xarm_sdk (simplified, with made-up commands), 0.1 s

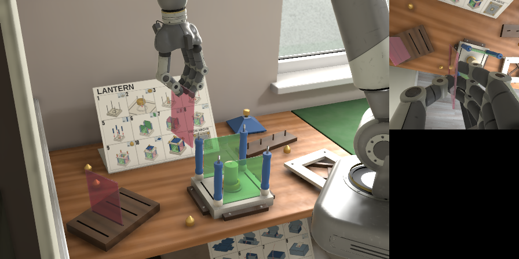R 571 -73 358, -4 -9 -100, -51 -85 10, 0, tips 0 -11 175, 30 11 177, 0 11 178, -30 11 178. Base. Camera 22 922 793, 41 -80 -44, -89 -45 -1
arm.set_servo_cartesian([570.8, -73.3, 358.1, 174.3, -0.7, -30.8])
arm.set_gripper_position(0)
arm.move_thumb(0.0, -10.8, 175.1)
arm.move_index(30.3, 11.3, 177.1)
arm.move_middle(0.0, 10.8, 177.7)
arm.move_ring(-30.3, 10.6, 177.5)
base.move(0.0, 0.0, 0.0)

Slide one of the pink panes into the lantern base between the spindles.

arm.set_servo_cartesian([529.4, -99.7, 356.6, 173.2, -0.5, -39.1])
arm.set_gripper_position(2)
arm.move_thumb(0.0, 6.2, 167.1)
arm.move_index(30.3, 2.9, 173.8)
arm.move_middle(0.0, 1.2, 173.6)
arm.move_ring(-30.3, 2.4, 173.7)
